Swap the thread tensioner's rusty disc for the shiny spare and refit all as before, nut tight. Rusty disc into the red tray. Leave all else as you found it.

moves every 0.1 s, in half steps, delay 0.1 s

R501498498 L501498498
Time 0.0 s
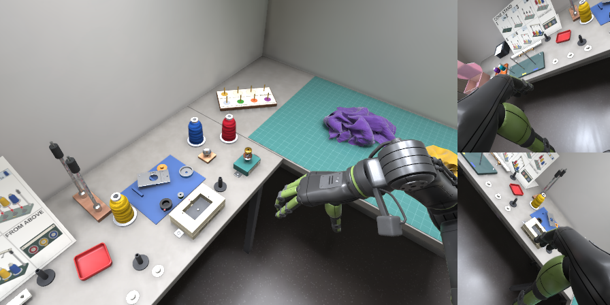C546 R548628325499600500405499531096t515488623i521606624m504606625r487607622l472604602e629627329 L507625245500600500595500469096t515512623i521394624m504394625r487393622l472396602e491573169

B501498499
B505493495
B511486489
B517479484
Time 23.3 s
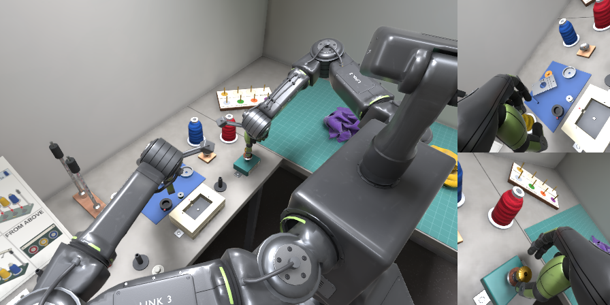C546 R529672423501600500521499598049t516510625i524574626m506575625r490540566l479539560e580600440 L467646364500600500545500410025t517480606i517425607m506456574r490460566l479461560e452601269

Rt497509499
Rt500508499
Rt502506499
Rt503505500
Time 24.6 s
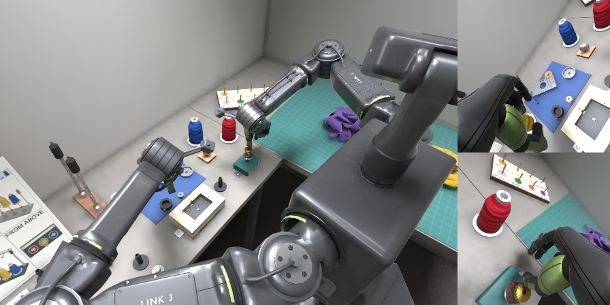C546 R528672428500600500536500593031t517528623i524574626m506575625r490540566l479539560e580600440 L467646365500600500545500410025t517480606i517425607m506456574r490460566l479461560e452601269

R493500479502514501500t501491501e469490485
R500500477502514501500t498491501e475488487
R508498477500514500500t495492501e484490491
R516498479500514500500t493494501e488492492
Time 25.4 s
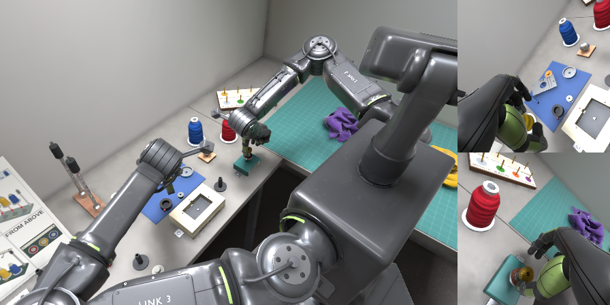C546 R529672421500600501556499583049t515510625i524574626m506575625r490540566l479539560e573594436 L467646364500600500545500410025t517480606i517425607m506456574r490460566l479461560e452601269

R521498516499514498500t498510499e508484500
R513498520500514500500t501509499e510492503
R502498521500514500500t504508500e504498501
R495498517500516500500t506505500
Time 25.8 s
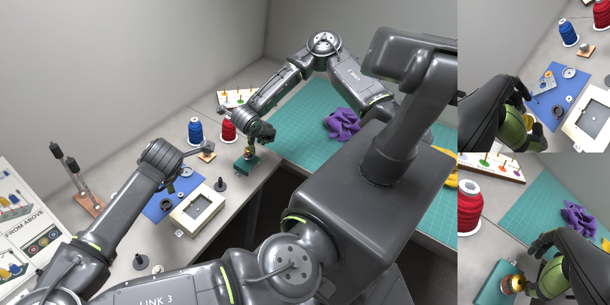C546 R533672424501600500564499577040t509520623i524574626m506575625r490540566l479539560e575592437 L467646364500600500544500410025t517480606i517425607m506456574r490460566l479461560e452601269

R488498513500516500500t507503501
R482498505499514502500t508500501
R480498497499514502500t507496501
R483500487500514500500t505492501e473490484
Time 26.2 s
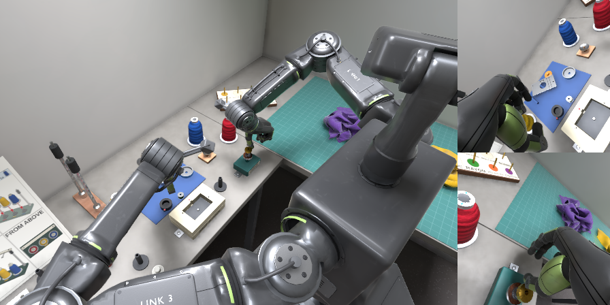C546 R530672426501600500572500569031t515529623i524574626m506575625r490540566l479539560e573593436 L467646364500600500545500410025t517480606i517425607m506456574r490460566l479461560e452601269

R489500478500514500500t502490501e461460469
R496500470501512498500t498488501e450428447
R505500468499512498500t495489501e443402420
R505498474500512500500t492492501e454422427
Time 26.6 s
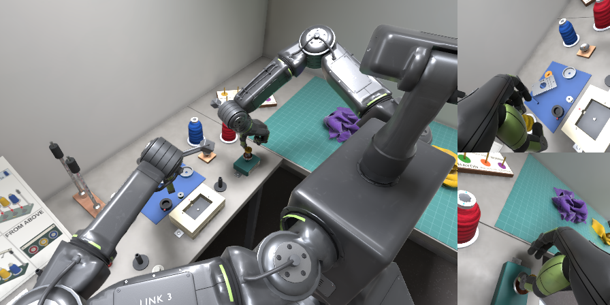C546 R527672422501600500579499562039t524520624i524574626m506575625r490540566l479539560e563579425 L467646365500600500545500411025t517480606i517425607m506456574r490460566l479461560e452601269

R495496480t491497500e473474463
R494498484t493501500e485496486
R508498486500500500500t498504500e487482478
R522498487t500505500e492466469
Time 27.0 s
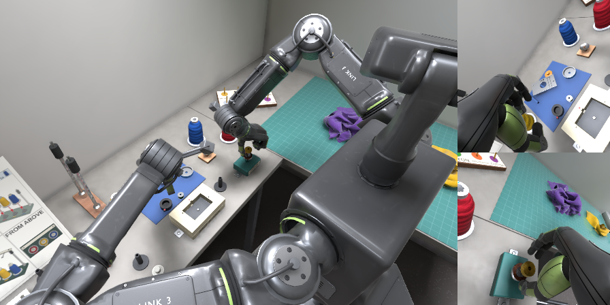C546 R527672418501600500581499558045t514514625i524574626m506575625r490540566l479539560e559574419 L467646364500600500545500410025t517480606i517425607m506456574r490460566l479461560e452601269

R530498489e498466470
R526496495t501502500e501476482
Re500488492
hold
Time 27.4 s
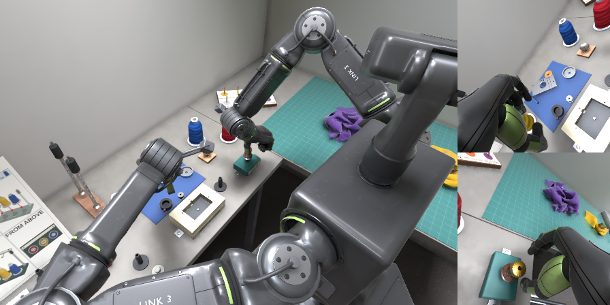C546 R531672416501600500581499558041t514519625i524574626m506575625r490540566l479539560e558569414 L467646364500600500545500410025t517480606i517425607m506456574r490460566l479461560e452601269

R502500501
hold
R496498501t500505500i500494500m500495500
R482496505
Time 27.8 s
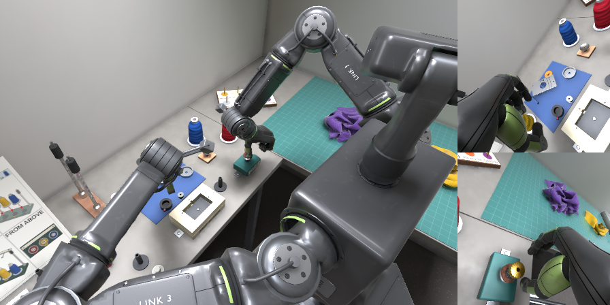C546 R531672416501600500581499558040t515519625i524574626m506574625r490540566l479539560e558569414 L467646364500600500545500410025t517480606i517425607m506456574r490460566l479461560e452601269

R473496509t500512500i500487500m500488500
R468496510t500512500i500489500m500488500
R477496508t502499500i500493500m500490500
R490496506i500496499
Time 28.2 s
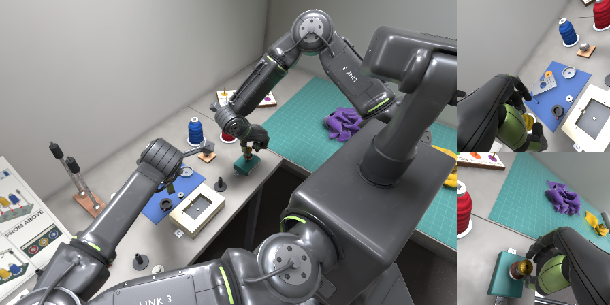C546 R525671418501600500581499558019t513528625i524562626m506561625r490540566l479539560e556571414 L467646364500600500545500410025t517480606i517425607m506456574r490460566l479461560e452601269

R499498502t503510498i499494498m500499499
Rt502520495i498491497m500495497r500500497l500500498
R501498498t502525493i498489496m500492495l501500497
R502498499t501517495i498492497m500495497r500500497
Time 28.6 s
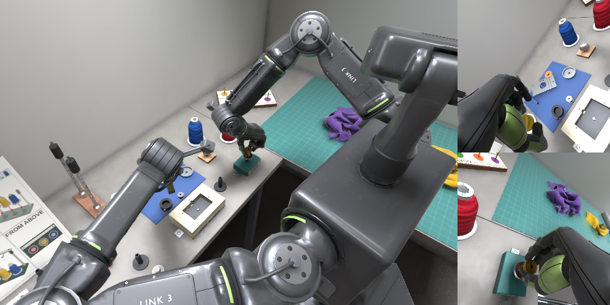C546 R524671418501600500581499558017t515529625i524560626m506561625r490540564l479539558e556571414 L467646364500600500545500410025t517480606i517425607m506456574r490460566l479461560e452601269

R504498499500488500500r500500497l501501497
R504498501500468500500r500500497
R504498501498444501500t501515496r500500497l500500498
R504498501498422501500r500500497l500500498
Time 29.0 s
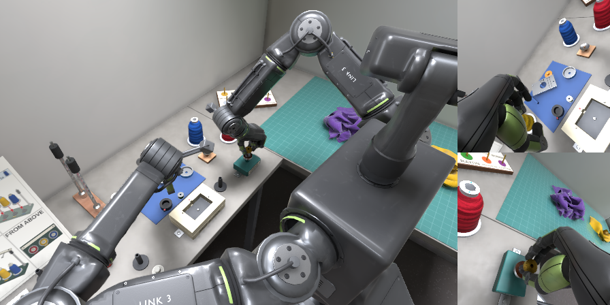C546 R524671418501600500571499571017t515529624i524561626m506562625r491540561l479540555e557569413 L467646364500600500545500410025t517480606i517425607m506456574r490460566l479461560e452601269

R504498501500410500500t501516495l500500498
R504498499500406500500t502518494i498490497m500493497r500501498l500501498
R504498499500408500500t502521494i498489497m500492497l500501498
R502498499498408501500t502521493i498489496r499501499
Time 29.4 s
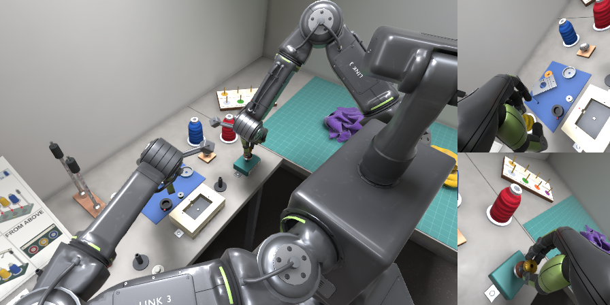C546 R524671418501600501513499599017t515530624i524561626m506561625r491540558l479540553e563563414 L467646364500600500545500410025t517480606i517425607m506456574r490460566l479461560e452601269

R502498499498408501500r499501499l500501499
R502498499498406501500i498488496
R502498499498406501500
R501498496498406501500m499491496r500501499
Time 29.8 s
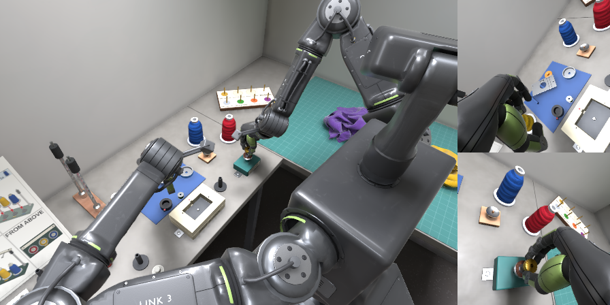C546 R525671418501600500446500584016t515530624i525561626m507562625r490541557l478541551e578563424 L467646364500600500545500410025t517480606i517425607m506456574r490460566l479461560e452601269

R501500496499406502500
R503500497499406502500
R502500499498406499500
R503498497490420499500
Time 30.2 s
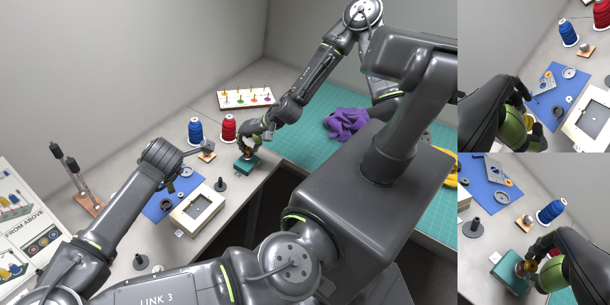C546 R525671418500600501408500539016t514531624i525561626m506562625r490542556l478541551e596570435 L467646365500600500545500410025t517480606i517425607m506456574r490460566l479461560e452601269

R494494500478444504500
R497496495487456503500
R503498497509452505500
R503500497514466504500
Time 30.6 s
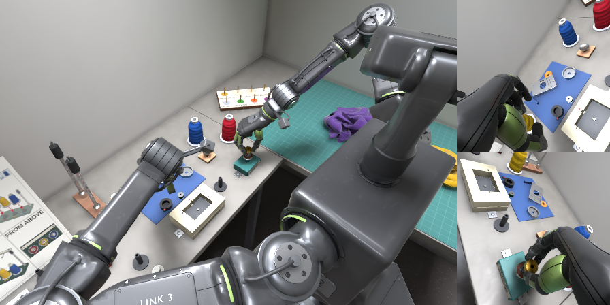C546 R525671418500600496401500488016t513530624i524560626m506562625r490542556l478541551e606576438 L467646365500600500545500410025t517480606i517425607m506456574r490460566l479461560e452601269

hold
Rt503518494i498491496m500492497r500501499
R502498499500500500500t503516495i498492497m500493497
Rt503518495i498491497
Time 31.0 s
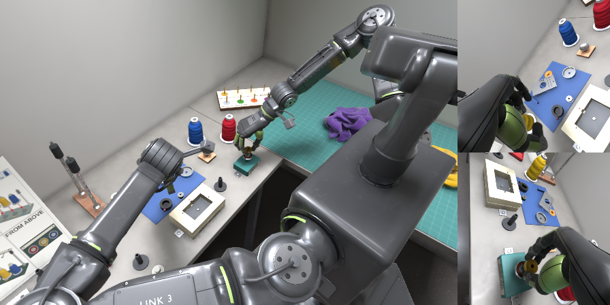C546 R525671418499600501403499477016t514530624i525560625m506562625r490543556l478541551e606576439 L467646364500600500545500410025t517480606i517425607m506456574r490460566l479461560e452601269

Rt502515496i498492498m500494498e503506503
R500496500e507514506
R500492500e511514505
R500488500e512512503
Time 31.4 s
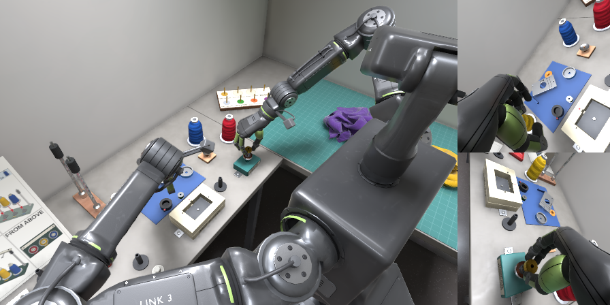C546 R525671418499600501403499477017t514530624i524561626m506562625r490543556l478541551e607578439 L467646364500600500545500410025t517480606i517425607m506456574r490460566l479461560e452601269

R500488500t502517495i498490497m500492497e512508503
R500500500t502519494i498489496m500491496e494496498
hold
hold
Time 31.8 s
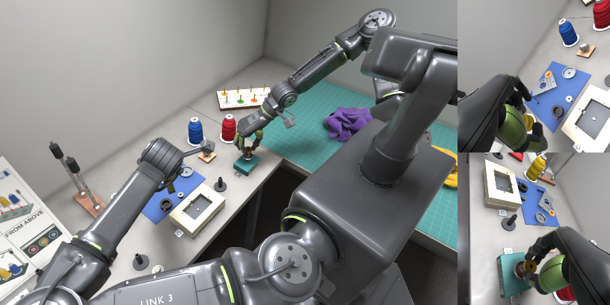C546 R524670419499600501403499477016t514530624i525560626m506561625r490543556l478541551e607578439 L467646364500600500545500410025t517480606i517425607m506456574r490460566l479461560e452601269

hold
R502500499
hold
Rt501510498i499495499m500496499
R502500501501500498500t500499500i500499500m500499500
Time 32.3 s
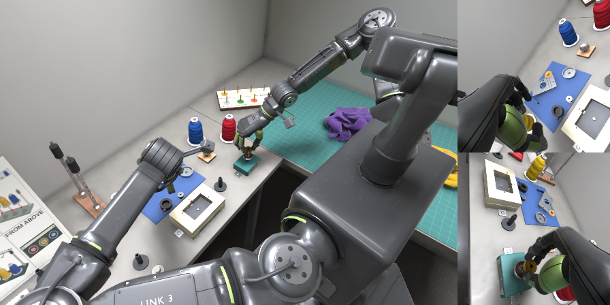C546 R524670419499600501403499477016t514530624i525560626m506561625r490543556l478541551e607578439 L467646364500600500545500410025t517480606i517425607m506456574r490460566l479461560e452601269

Rt500498500i500502500m500502500
Rt500496500i500504500m500504500
R502500499t500494499i500510499m500508499r500499502l500499502
Ri499509499m500507500r500497503l500499504
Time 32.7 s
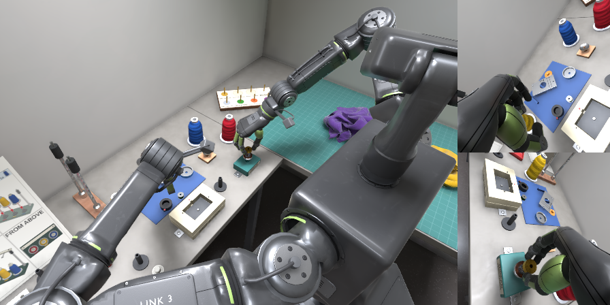C546 R524671419500600501403500477023t514526625i525564626m506565625r490543556l478541551e607578439 L467646364500600500545500410025t517480606i517425607m506456574r490460566l479461560e452601269

Rt501499500i499505499m500503500r500498506l500499503 L502498499
Ri499500500r500499504l501499505
hold
Rr500500502l501499504
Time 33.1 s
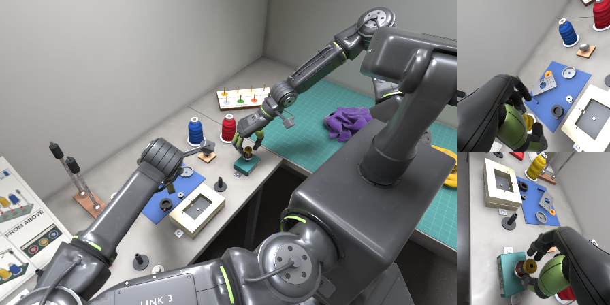C546 R525671419500600501403500477031t515524624i524570625m506569625r490540561l478540556e607578439 L467646364500600500545500410025t517480606i517425607m506456574r490460566l479461560e452601269

R500500500r500500502l500500502
R500502500r500500502l500500502e503512505
R500502500r500500502e505512505
Rr500500502e503506503
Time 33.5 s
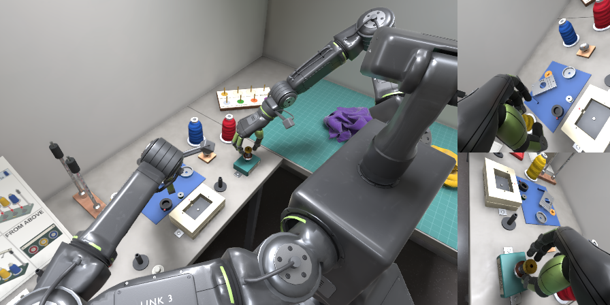C546 R524671419500600501403500477030t515524624i524569625m506569625r490540563l478539559e607579440 L467646364500600500545500410025t517480606i517425607m506456574r490460566l479461560e452601269

Rr500500502
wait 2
R502498499t500503500i499499500m500499500
R505498497t501510498i499496499m500496499r500500498l500500498
Rt500510500i500490500m500490500r499500500l501500500
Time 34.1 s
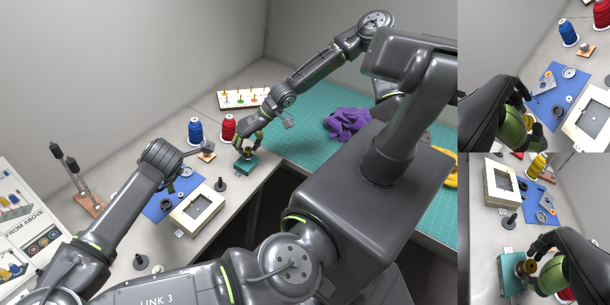C546 R524671419500600501403500477028t515526624i524569625m506569625r490540566l479539560e608580440 L467646364500600500545500410025t517480606i517425607m506456574r490460566l479461560e452601269

R502496499t500503499i500499500m500499500r499500500
Rt501507498i500498499m500499499r500500499l500500499
Rt501515495i499496498m500496497r500500497l500500497
Rt502517494i499494498m500494497
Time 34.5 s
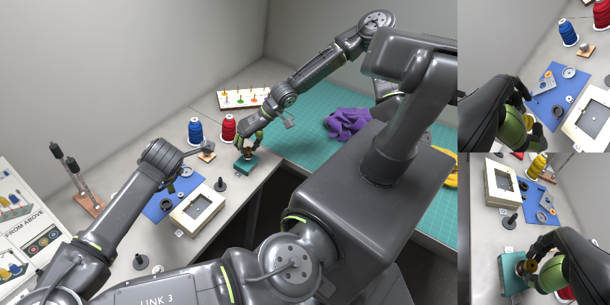C546 R525671419500600501403500477019t515530624i524564625m506565624r490540565l479539559e608580440 L467646364500600500545500410025t517480606i517425607m506456574r490460566l479461560e452601269

Rt502518494i499492498m500493498r500500497l501501497
Rr500500497
Rl501501498
R501498498r500501497l500500498
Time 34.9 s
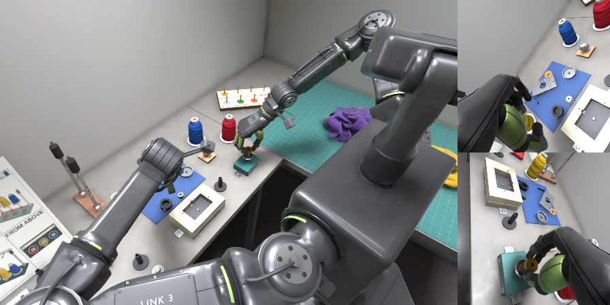C546 R525671419500600501403500477017t515531623i524563625m506563624r490540561l479540555e608580440 L467646364500600500545500410025t517480606i517425607m506456574r490460566l479461560e452601269

Rl500500498
R501498498500494500500
R501498498500482500500r500501498l500501498
R501498498499470502500
R501498498499460502500
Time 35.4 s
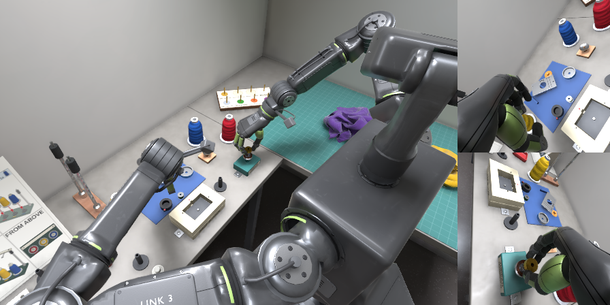C546 R525671419500600501405500469017t516531624i524563625m506563624r490541558l478541552e610585442 L467646364500600500545500410025t517480606i517425607m506456574r490460566l479461560e452601269

R501496498500454500500r500501499l500501499
R501496498500450500500
R501498498499446502500
R502498499499442502500
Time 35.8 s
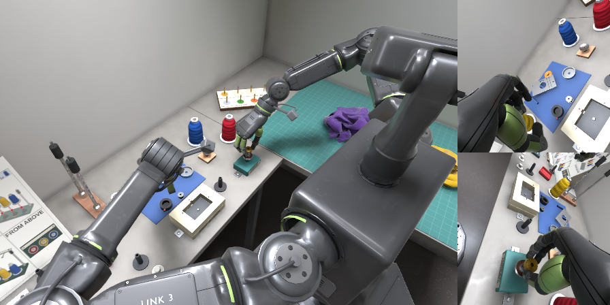C546 R525671419500600501421500439017t516531624i524563625m506563624r490542556l478542551e611597445 L467646364500600500545500410025t517480606i517425607m506456574r490460566l479461560e452601269

R502496499500436500500
R501498498500428500500
R501498498500420500500
R502498501498412499500
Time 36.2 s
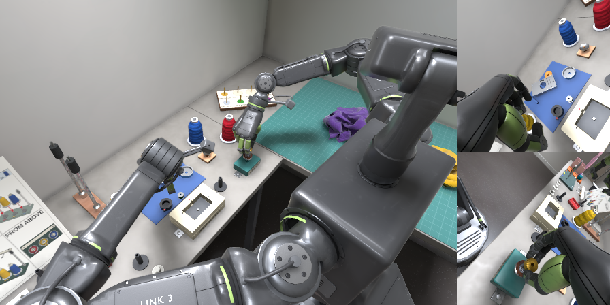C546 R525671419499600500459500409017t516532623i524564625m506564624r490542556l478542551e602604445 L467646364500600500545500410025t517480606i517425607m506456574r490460566l479461560e452601269

R502498501500408500500
R502498499500406500500
R502498501500404500500
R504498501500406500500
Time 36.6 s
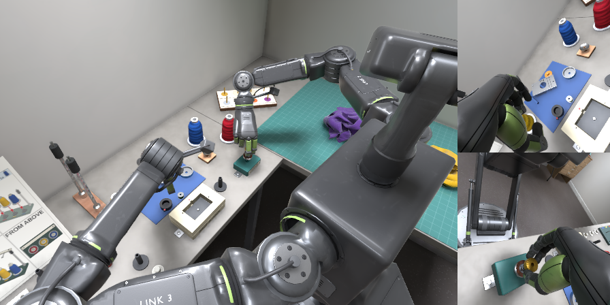C546 R525671419499600499525500403017t516532623i524564625m506564624r490542556l478542551e585608443 L467646364500600500545500410025t517480606i517425607m506456574r490460566l479461560e452601269

R504498501500410500500
R504498501500422500500
R504498501500442500500
R504498501500470500500
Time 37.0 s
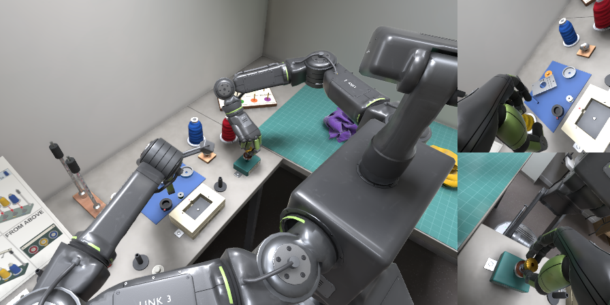C546 R525671419499600498577500436017t515532623i524564625m506564624r490542556l478542551e574609439 L467646364500600500545500410025t517480606i517425607m506456574r490460566l479461560e452601269

R504498501500490500500
hold
hold
Re496492499
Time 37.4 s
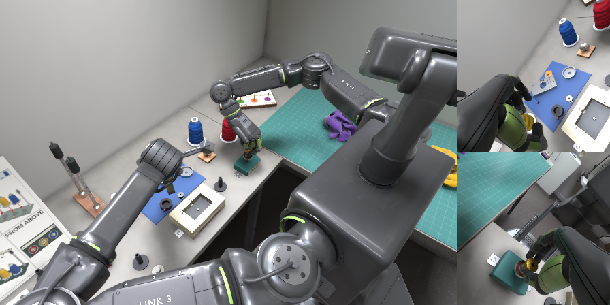C546 R525671419499600498582500443017t515532623i524564625m506564624r490542556l478542551e573609438 L467646364500600500545500410025t517480606i517425607m506456574r490460566l479461560e452601269

R504496501
R502494501
R502492499
R502488499
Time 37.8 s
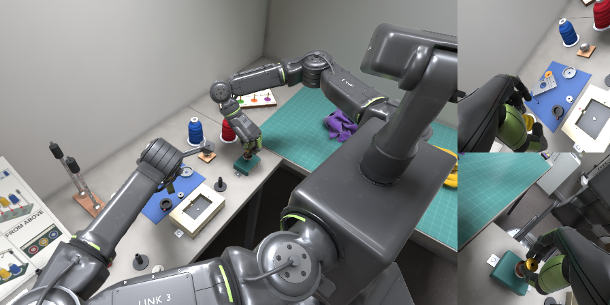C546 R525671419499600498582499443017t515532623i524564625m506564624r490542556l478542551e573607438 L467646364500600500545500410025t517480606i517425607m506456574r490460566l479461560e452601269

R502490501
hold
hold
R502496499
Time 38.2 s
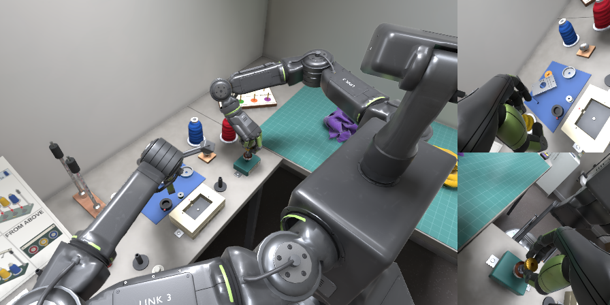C546 R525669419499600498582500443017t515532623i524564625m506564624r490542556l478542551e573607438 L467646364500600500545500410025t517480606i517425607m506456574r490460566l479461560e452601269

R502480499t501515495i499493498r500501499
R504462501500502500500t501514496m500494498
R508454508500514500500i499494498
R514456516500532500500e532476511
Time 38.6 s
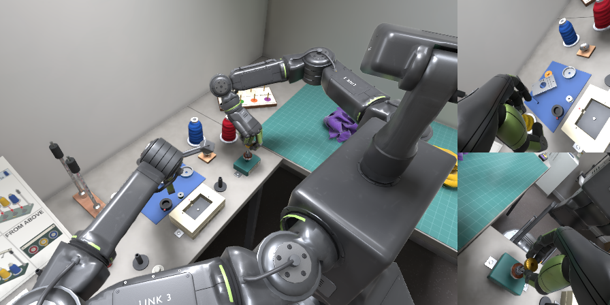C546 R525663419499600498579500439017t515532623i524564625m506564625r490543556l478542551e575604439 L467646364500600500545500410025t517480606i517425607m506456574r490460566l479461560e452601269

R525470530502558499500t501513496e555486519
R535482541502580499500e578496525
R539490546500590500500e599496525
R543496549500592500500
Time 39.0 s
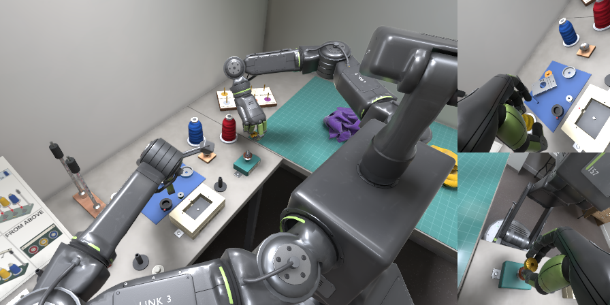C546 R531659427499600499538500407017t515532624i524564625m506564625r490543556l478542551e591602444 L467646364500600500545500410025t517480606i517425607m506456574r490460566l479461560e452601269

R541500547501592498500
R539500546501592498500m500495498e607502504 L504498501t500496500i500505500
R539498546501594498500e607496496 L515500512
R539496546502594499500 L530504527500498500500
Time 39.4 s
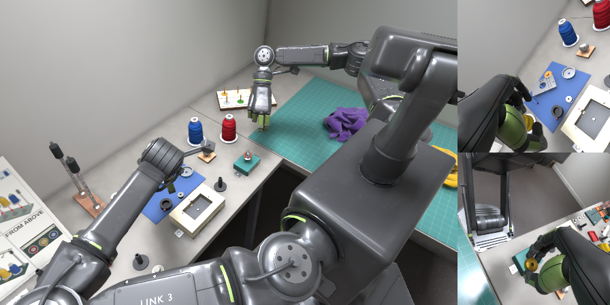C546 R538659437500600500479500402017t515532623i524564625m506564625r490543556l478542551e608602446 L468646365500600500545500411022t517479606i517428607m506456574r490460566l479461560e452601269

R539498546502592499500 L552508545500494500500
R537498547502592501500 L568510562500494500500t500501500i500501500
R537500547500594500500 L576512571500494500500t500498499i500503499m500500498r500500498l500499499
R539498548500594500500e582498466 L579512574502492501500t500501500i500501500m500501500r500501500l500499500
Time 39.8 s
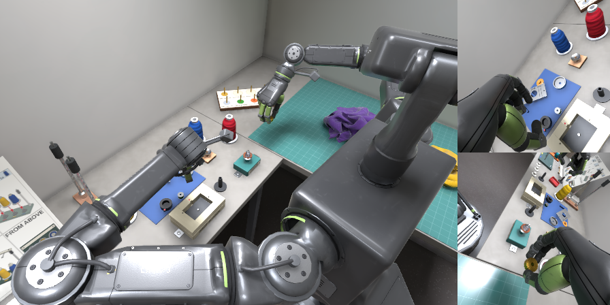C546 R546659447500600500421500439017t515532623i524564625m506564625r490543556l478542551e631603442 L479648376500600500548500412019t517477606i517430607m506456574r490460566l479461560e449599284

R537496545502592499500e574500464 L579512574502492501500t500497499i500504499m500500499r500500499l500500499e517488633
R536496543502592499500e565508466 L580512572500492500500t501500501i500499501m500500501r500500501l500500501e530492633
R537498545500594500500 L579512574500492500500e540496627
R537498547500596500500 L579514574500494500500t500501501e550500619
